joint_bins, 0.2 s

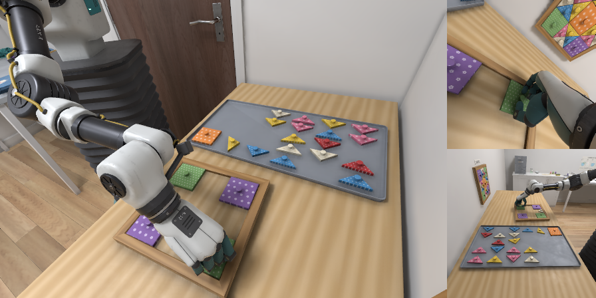R joints 19 48 58 39 -48 11, 453 -670 22, -1 0 -100, 85 -52 0, 10, tips 18 29 107, 17 65 108, 6 43 74, -10 41 65, -21 39 59. Torso joints 335. Base. Camera 527 -853 440, -8 76 -65, 99 1 -11

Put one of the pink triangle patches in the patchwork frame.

121 136 143 130 120 140 27 128 128 128 128 128 128 128 128 128 128 127 129 128 128 128 128 128 128 128
